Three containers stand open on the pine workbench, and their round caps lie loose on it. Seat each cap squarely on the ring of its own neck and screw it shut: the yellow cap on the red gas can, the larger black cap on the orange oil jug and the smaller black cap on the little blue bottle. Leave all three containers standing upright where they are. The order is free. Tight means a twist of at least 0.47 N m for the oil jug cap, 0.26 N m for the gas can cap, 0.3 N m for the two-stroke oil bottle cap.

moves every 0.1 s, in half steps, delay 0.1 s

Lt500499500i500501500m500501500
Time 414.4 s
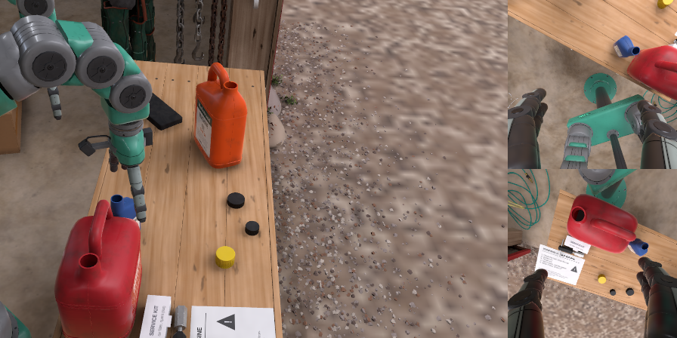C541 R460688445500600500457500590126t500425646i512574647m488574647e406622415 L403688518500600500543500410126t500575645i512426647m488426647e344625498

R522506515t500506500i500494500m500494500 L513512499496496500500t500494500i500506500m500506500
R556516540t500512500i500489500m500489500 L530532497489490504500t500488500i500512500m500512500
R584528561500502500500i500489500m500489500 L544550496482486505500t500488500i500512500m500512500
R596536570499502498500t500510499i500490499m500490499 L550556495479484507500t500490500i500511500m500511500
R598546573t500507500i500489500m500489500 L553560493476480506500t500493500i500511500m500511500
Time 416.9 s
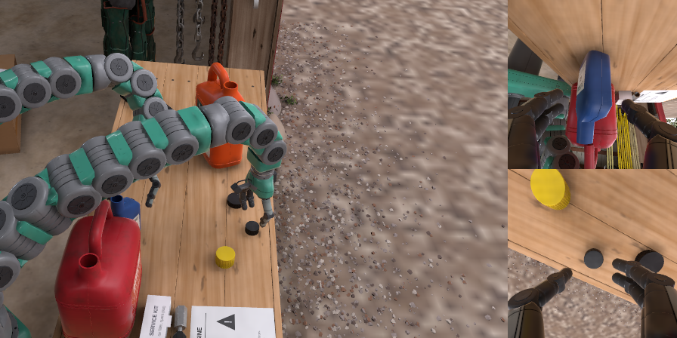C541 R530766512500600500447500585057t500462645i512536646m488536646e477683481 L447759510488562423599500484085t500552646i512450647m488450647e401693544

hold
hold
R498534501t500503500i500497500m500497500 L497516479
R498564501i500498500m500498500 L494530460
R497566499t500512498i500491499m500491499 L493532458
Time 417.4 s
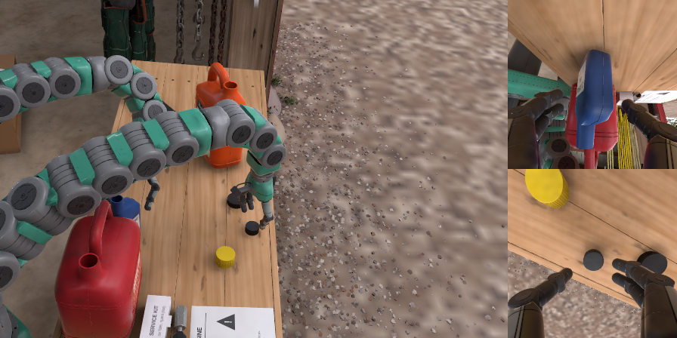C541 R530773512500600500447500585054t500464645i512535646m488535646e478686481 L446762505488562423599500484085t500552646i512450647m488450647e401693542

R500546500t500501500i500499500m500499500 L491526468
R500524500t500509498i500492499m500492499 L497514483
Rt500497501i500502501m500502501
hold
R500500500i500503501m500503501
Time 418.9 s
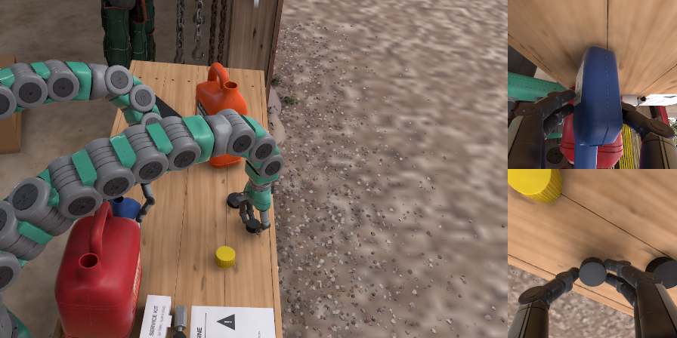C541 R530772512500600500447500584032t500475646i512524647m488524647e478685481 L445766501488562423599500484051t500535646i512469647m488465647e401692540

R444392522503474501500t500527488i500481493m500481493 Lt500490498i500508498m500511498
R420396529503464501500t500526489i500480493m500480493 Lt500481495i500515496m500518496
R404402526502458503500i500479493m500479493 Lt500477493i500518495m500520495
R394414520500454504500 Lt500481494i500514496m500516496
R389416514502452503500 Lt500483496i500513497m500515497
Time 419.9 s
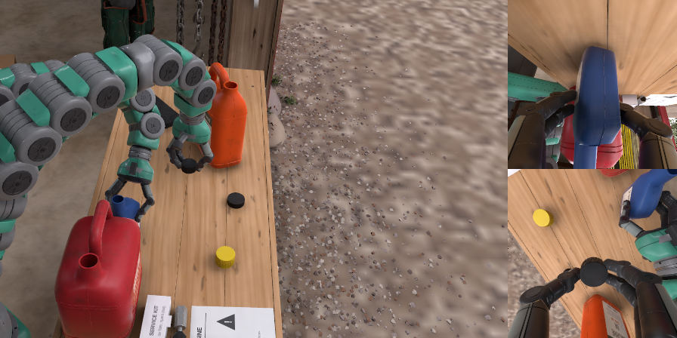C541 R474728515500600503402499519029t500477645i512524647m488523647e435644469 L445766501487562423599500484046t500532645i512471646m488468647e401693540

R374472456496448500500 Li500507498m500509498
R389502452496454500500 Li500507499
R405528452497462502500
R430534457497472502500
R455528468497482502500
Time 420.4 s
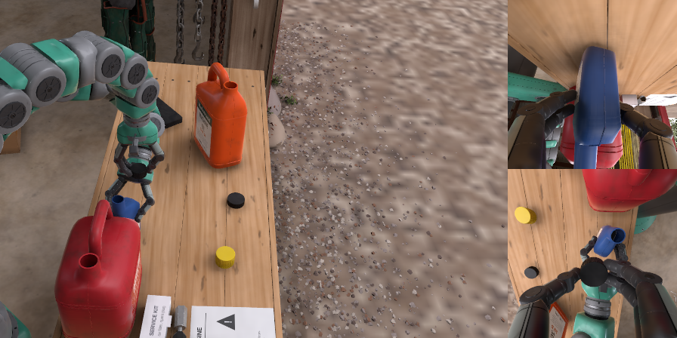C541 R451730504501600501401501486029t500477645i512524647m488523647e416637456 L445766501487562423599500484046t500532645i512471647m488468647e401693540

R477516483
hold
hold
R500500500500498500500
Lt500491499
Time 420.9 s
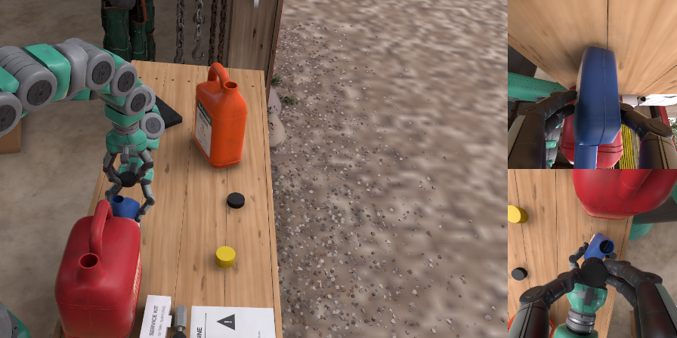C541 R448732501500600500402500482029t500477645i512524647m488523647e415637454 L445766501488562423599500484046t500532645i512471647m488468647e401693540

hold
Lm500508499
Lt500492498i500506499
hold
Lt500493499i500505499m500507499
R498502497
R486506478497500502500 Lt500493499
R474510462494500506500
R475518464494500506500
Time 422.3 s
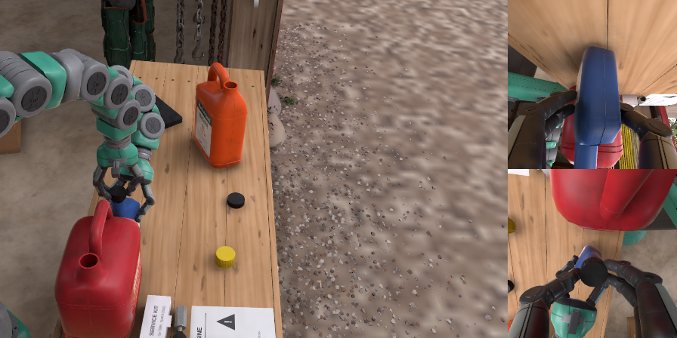C541 R443739494497600496402497482029t500477645i512524647m488523647e414638452 L445766501488562423599500484046t500533646i512471647m488468647e401692540

R500512500e498504508
R500510500
R500506500
hold
hold
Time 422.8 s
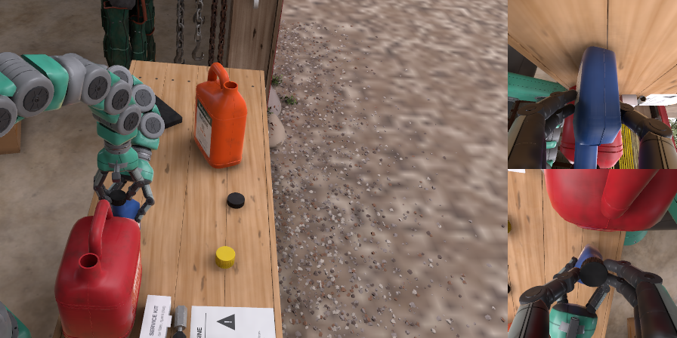C541 R443741494497600495402496482029t500477645i512523646m488523646e414639453 L445766501488562423599500484046t500533646i512471647m488468647e401692540

hold
R500512500
R500522500500502500500 Lt500494499m500506499
R500516500500506500500
R500504500500518500500
R500504500500550500500
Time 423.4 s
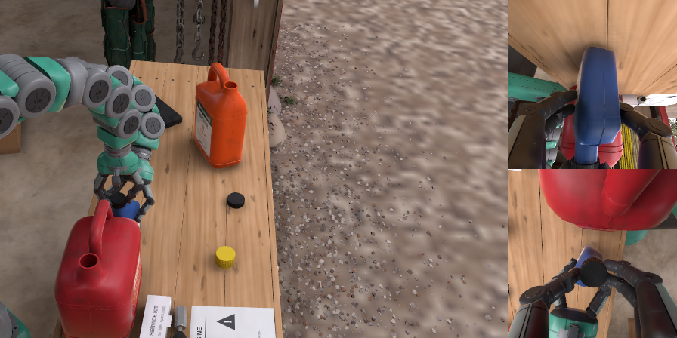C541 R443744494497600496401497485029t500477645i512523646m488523646e414640454 L445766501488562423599500484046t500533646i512471647m488468647e401692540

R501504497500582500500
R501502497500600500500
R499502498500606500500e471502521
R499502498501606502500e467504523
R499502498501604502500
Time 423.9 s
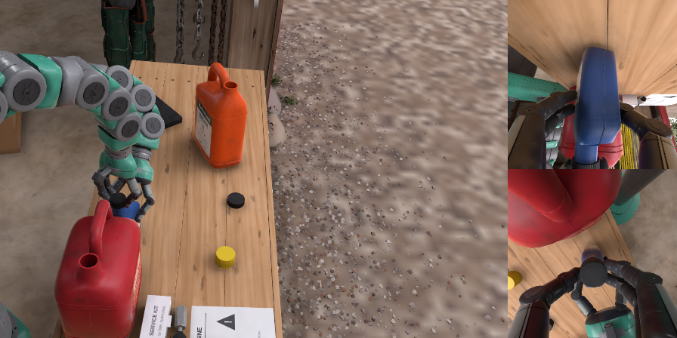C541 R443744493495600500425497567029t500477645i512523646m488523646e407640458 L445766501487562423599500484046t500533646i512471647m488468647e401693540

R499500498500604500500
R497500499500604500500
R497500499501604502500
R497500499501602502500
R497500499501602502500e458520531 L500500500
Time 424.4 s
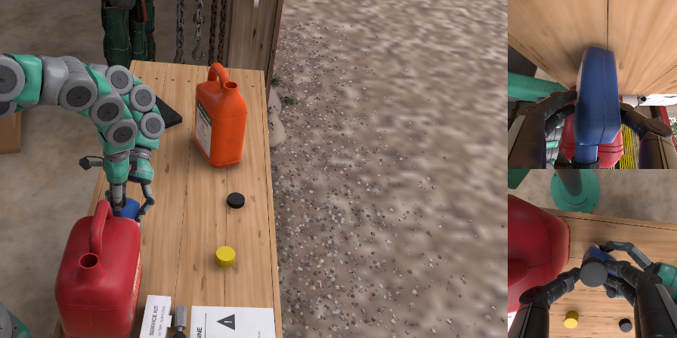C541 R443744493497600504510496599029t500477645i512523646m488523646e397643463 L445766501487562423599500484046t500533646i512471647m488468647e401693540

R498500501501602502500
R498500501500604500500
R497500502500604500500
R498500501501602502500
R499500503501602502500
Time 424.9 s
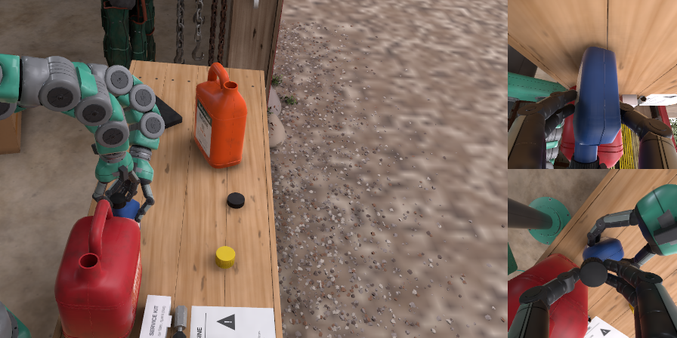C541 R442744493501600505581496558029t500477645i512523646m488523646e386650471 L445766501487562423599500484046t500533646i512471647m488468647e401693540

R501500502500602500500e466542533
R499502503500602500500
R501502502500602500500e478530522
R499500503500600500500e491514512
R501500502500598500500e497504506
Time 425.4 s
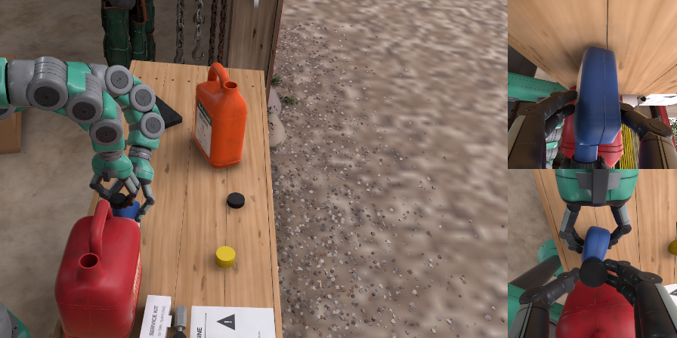C541 R442744494505600502595496469029t500477645i512523646m488523646e380658478 L445766501487562423599500484046t500533646i512471647m488468647e401693540

R501500502500598500500e502498503
R501500502502600499500e505498504
R501500502502600499500e503502505
R501500502500588500500e506498503
R503502501500572500500e509498504
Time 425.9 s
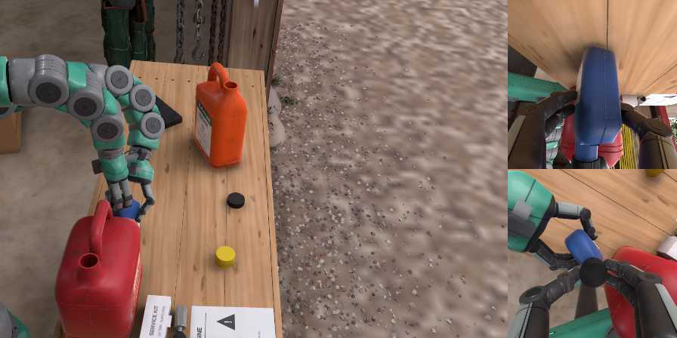C541 R443744494505600498536497407029t500477645i512523646m488523646e381658479 L445766501487562423599500484046t500534646i512472646m488468647e401693540

R503502501499562498500e506502506 Lt500492498i500504499
R502500499499558498500e506498503 Lt500491498m500507499
R500500500500540500500e506494499 Lt500489497m500508499
R499500498500518500500 Lt500487497i500505499m500510499
Lt500484496i500507499m500512498
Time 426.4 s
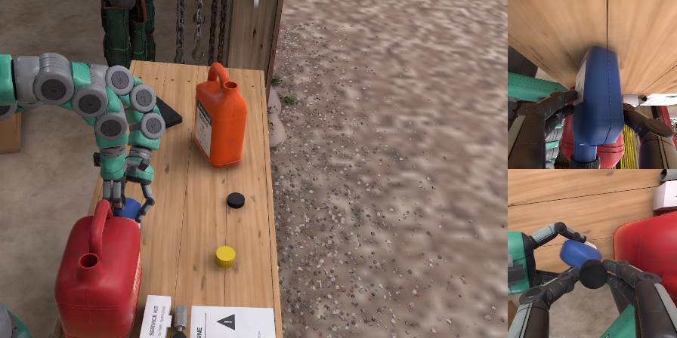C541 R443745494504600496491496400029t500477645i512521646m488524646e382657479 L445766501487562423598500483047t500534646i512472646m488467647e401693540

Lt500485496i500508499
Rt500521493i500485495m500481494 Lt500487497i500507499m500510498
Rt500509498i500494498m500492498 Lt500495499i500503499m500504499
R500498500t500499500i500501500m500501500 Lt500501500i500499500m500499500
L501498502t500502500m500499500
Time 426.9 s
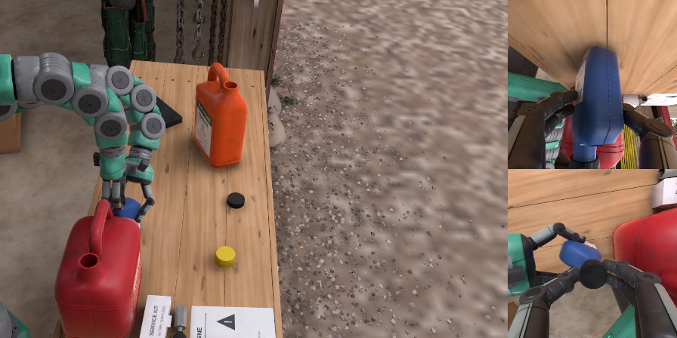C541 R443744494504600496491496400030t500476645i512522646m488524646e382657479 L445766501486562423598500483048t500534646i512472646m488467646e401693540

R500498500t500499499i500502500m500502500 Lt500502500i500498500m500498500
R501474502t500499499i500502500m500502500 Lt500502500i500498500m500498500
R502444503501496502500t500496500i500505500m500504500 Lt500504500i500495500m500496500
R513438507500464504500t500489500i500512500m500510500 Lt500509500i500487500m500491500
R530448509497426506500t500485501i500516500m500514500 Lt500508500m500492500
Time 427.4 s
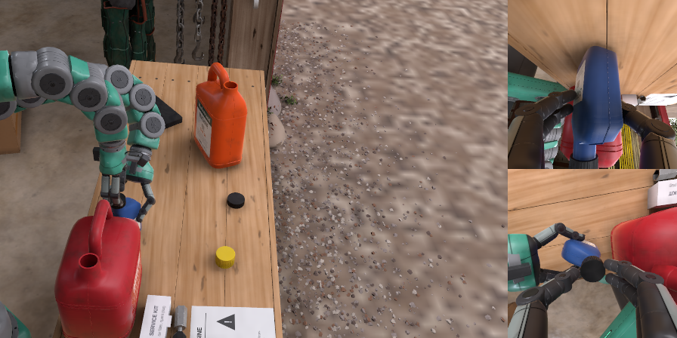C541 R444735495503600496500496400041t500470645i512528646m488529647e384652477 L445765501488562423599500484059t500540646i512466646m488462647e401692540

R546466509497402506500t500487500i500514500m500513500
R552478507499398507500t500492500i500509500 Lm500498500
R540490505501430506500 Li500498500
R517498502501470502500
hold
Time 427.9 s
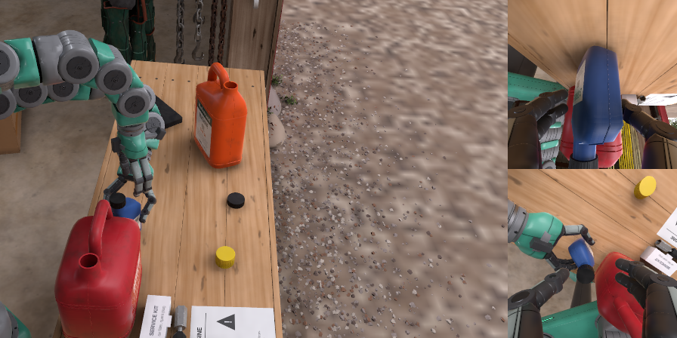C541 R453730497500600496562497421067t500457645i512541646m488542647e398644473 L446765501488562423599500484071t500545646i512457646m488457647e401692540

hold
R528500501501458502500 Lt500499500i500502500m500502500
R560502501502416503500 L500498504t500495500i500505500m500505500
R580508499503398505500 L507486521500498500500
R585512496504396503500 L515468535502496499500t500495500i500505500m500505500
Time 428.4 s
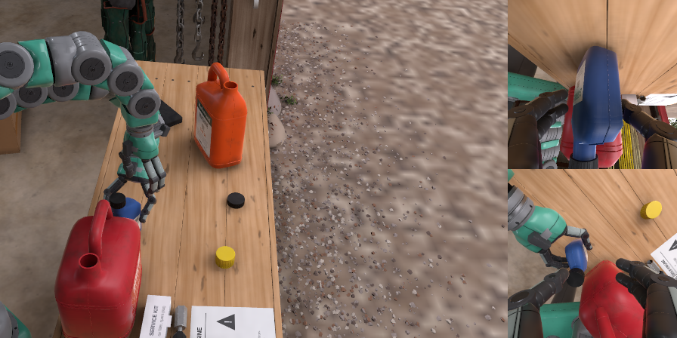C541 R461730497500600497587499451067t500457645i512542646m488542647e410642470 L446765502488562423599500484067t500543646i512459646m488459647e401692541

R592520492505396502500 L513442532502494499500t500499500i500501500m500501500
R596526488505396502500 L505420518500492500500t500493499i500506500m500506500
R602538482504396500500 L499400494497490502500t500498500i500502500m500502500
R605546476505398497500 L494388473494486501500t500494499i500505500m500505499
R606556468504402495500 L489386456491486500500t500501500i500499500m500499500
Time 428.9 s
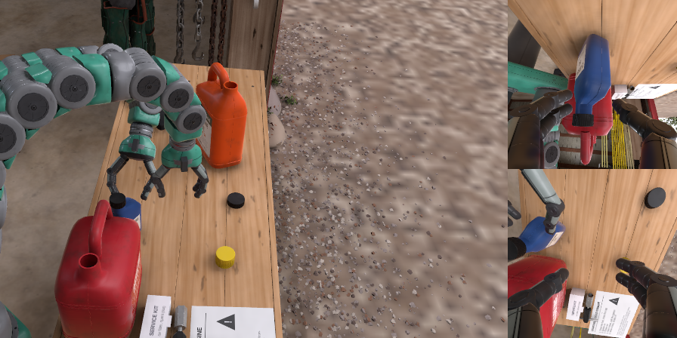C541 R489739493498600500587502550067t500457645i512542646m488542647e439646464 L447742505495562421600500493055t500537645i512465646m488464647e394681542

R603564463503406496500 L481388446487488501500m500499500
R596574458501414497500 L476398436482492501500
R584578458500426496500 L470410430482494501500
R554580470500452496500 L475454427485496502500
R524570486502478495500 L486488434491498500500
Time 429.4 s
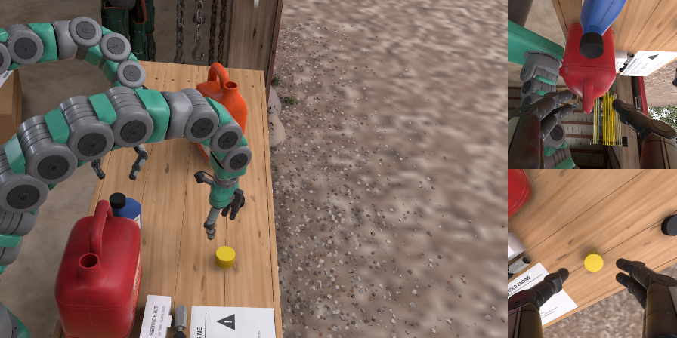C541 R511758483498600500535501594067t500457645i512542646m488542647e462660458 L441719488502552414600499502057t500538645i512464646m488464647e381665536

R507544496501492497500 L494508457
R502516499
hold
R500500500
hold
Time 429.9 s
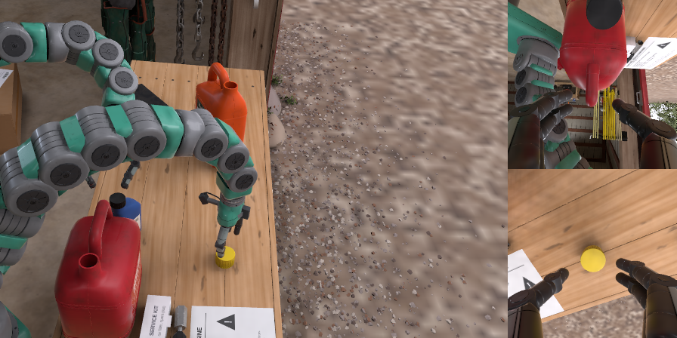C541 R512764483499600500532500595067t500457645i512542646m488542647e463662458 L441720482502550414600500502057t500538645i512464646m488464647e381665533

hold
hold
R500524500t500501500i500499500m500499500 L501518469
R500546500t500508500i500494500m500494500 L501534440
R499552498t500502500i500498500m500498500e510526513 L498536435
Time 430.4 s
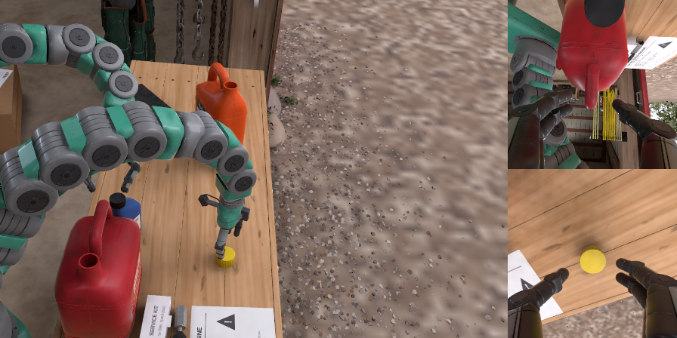C541 R512768483499600500532500595065t500459645i512541646m488541647e465665459 L441723476502550413600500502057t500538645i512464646m488464647e382665530

R500544500t500506500i500495500m500495500 L500528450
R501534502t500499500i500499500m500499500 L501518472500500500500
R501526502i500499500
R499514498i500501500
hold
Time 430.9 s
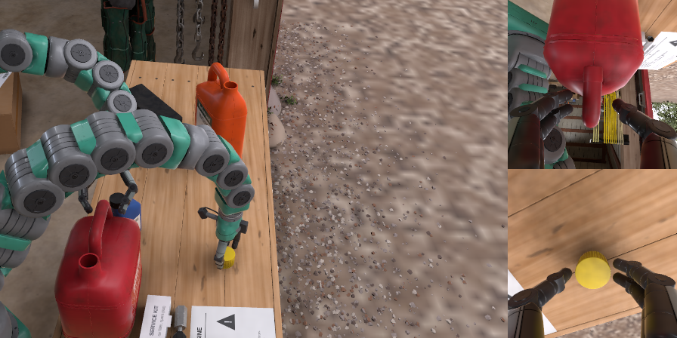C541 R512777483500600500532500595059t500461645i512537647m488538647e467669461 L441727469501550413600500502057t500538645i512464646m488464647e383666526

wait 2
R500502500t500505500i500495500m500495500 Lt500495500i500505500m500506500
L498498501t500489500i500511500m500511500
Rm500495500 Lt500488500i500512500m500512500
Rt500505500i500495500m500495500 Lt500488500i500512500m500512500
Rt500505500i500495500m500495500 Lt500489500i500511500m500511500
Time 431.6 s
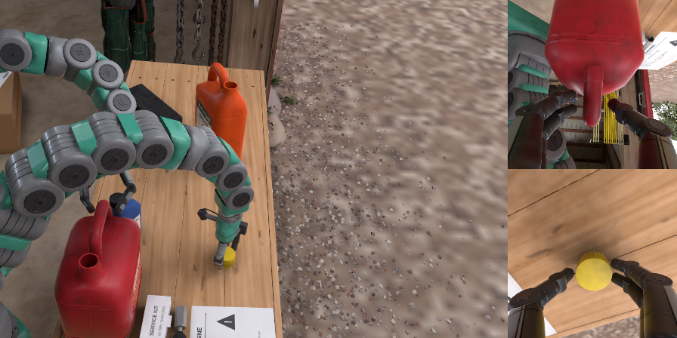C541 R512777483500600500532500595050t500466645i512533647m488533647e467669461 L441727470501550413600500502034t500526645i512475646m488475647e382666526

R500494500i500495500m500495500 Lt500494498i500504499m500505499
R501464502t500505500i500495500m500495500 Lt500499500i500501500m500501500
R499428498500498500500t500504499i500497499m500497499 Lt500499500i500501500m500501500
R484400484500486500500t500515496i500490497m500490497 Lt500489497i500508498m500509498
R467386466500472500500t500524492i500483495m500483495 Lt500480492i500516495m500516495
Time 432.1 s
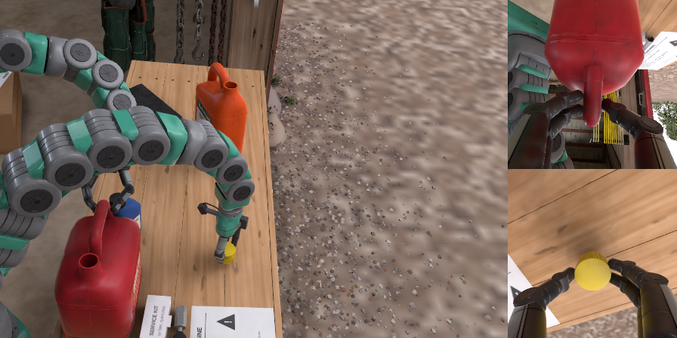C541 R511767482500600500530500595044t500469646i512530647m488530647e462662458 L441727470501550413600500502025t500521645i512479646m488480647e382666526

R449386450500460500500t500526491i500480495m500480495 Lt500476489i500519493m500520493
R441390444500454500500t500526491i500480495m500480495 Lt500478490i500517494m500517493
R432400439498452501500i500479494m500480494 Lt500480491i500516494m500516494
R423408435497450504500 L501500502t500481492i500515495m500515494
R416414435497448504500m500480494 Lt500482493i500514495m500514495
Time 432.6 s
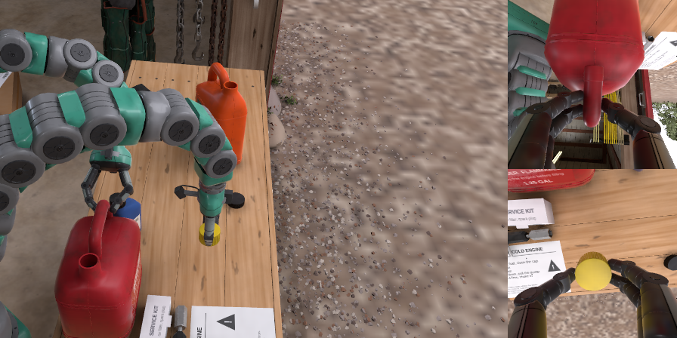C541 R494737467501600501488500599041t500471645i512529646m488528646e441642440 L441727469501550413600500501020t500519645i512481646m488482646e383666526

R414420436497446504500 Lt500483493
R406426434497444504500 Li500513495m500513495
R399432435499444503500e406462422 Lt500484494i500513496
R396440437499444503500 Li500512496
R392444439497444504500 Lt500485494
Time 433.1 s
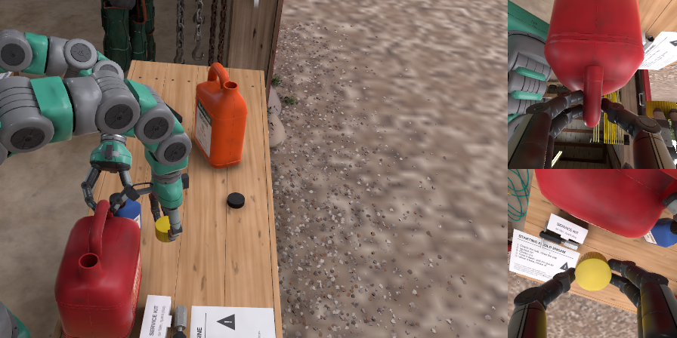C541 R469718450502600501443500582041t500471645i512529646m488528646e415631418 L441727470501550413600500501020t500518645i512481646m488482646e383666526

R395454444497448504500 Lm500512496
R404464451497452504500 Li500512496
R416474460497458504500 Lt500486494
R432480469499466503500
R460490481500480504500 Lt500486495i500511496
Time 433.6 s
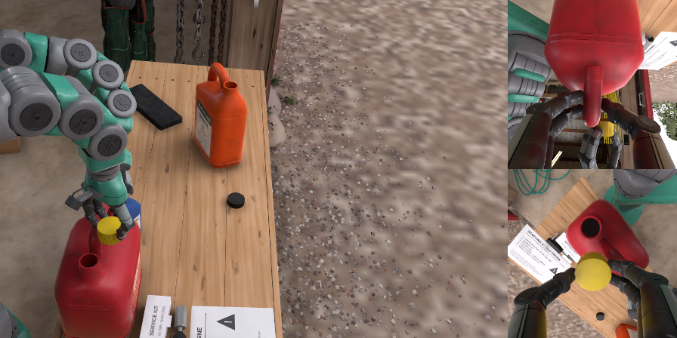C541 R446709438502600501415501553041t500471645i512529646m488528646e395630398 L441727470501550413600500502020t500519645i512481646m488482646e383666526

R484498493497492504500
hold
R501500502499500503500
R500500500
hold
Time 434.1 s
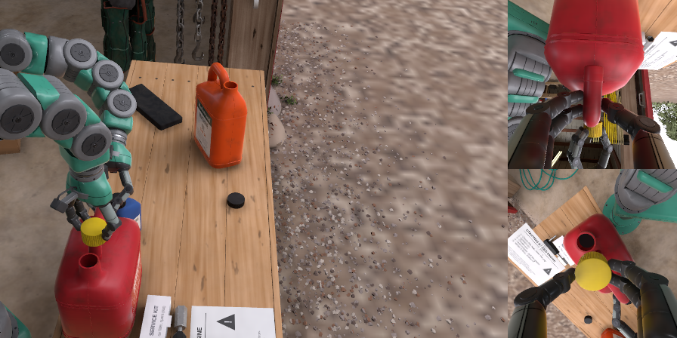C541 R444708437500600500413500550041t500471645i512529646m488528646e395630397 L441727470501550413600500502020t500519645i512481646m488482646e383666526

hold
Lt500487495i500511497m500511496
hold
Li500510497
R500500496
R497506474
R493512454
R491518455
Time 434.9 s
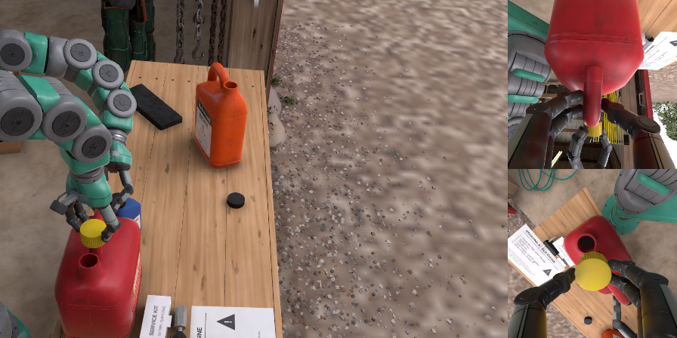C541 R443709433500600500413500550041t500471645i512529646m488528646e394632393 L441727470501550413600500502020t500519645i512481646m488482646e383666526

R494522469e485512481
R498522485
R500520496
R499516498
R499512498
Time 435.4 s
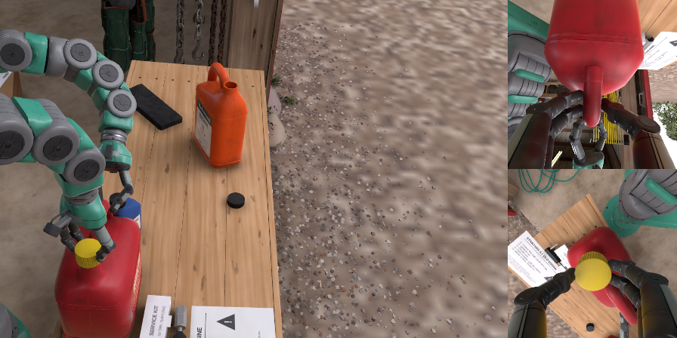C541 R442715428500600500413500550041t500471645i512529646m488528646e393634390 L441727470501550413600500502020t500519645i512481646m488482646e383666526

R500512500
R498510501
R500506500
hold
hold
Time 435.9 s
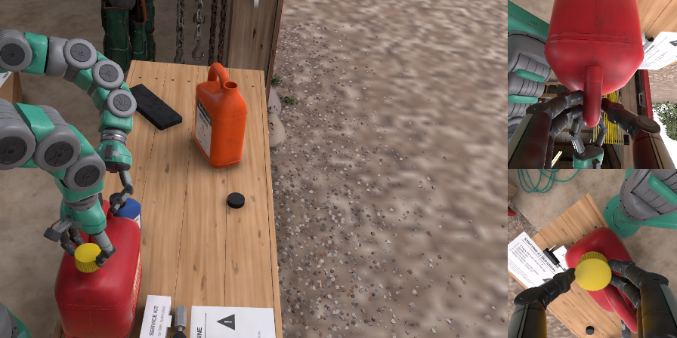C541 R442717427500600500413500550041t500471645i512529646m488528646e393635390 L441727470501550413600500502020t500519645i512481646m488482646e383666526

hold
R500512500t500523492i500481495m500482495
R500524500t500521493i500483495m500483495
R501528502t500520494i500484496m500484496
R501526502t500519494m500485496
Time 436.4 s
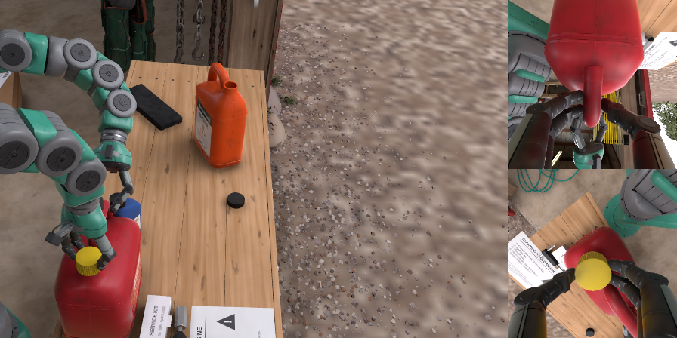C541 R442721428500600500413500550041t500471645i512529646m488529646e394637390 L441727470501550413600500502020t500519645i512481646m488482646e383666526

R500516500500506500500i500485496
R499506498500518500500t500518495
R499506498500552500500i500485497m500486497
R499506498500588500500t500517495
R499506498500608500500e467474576
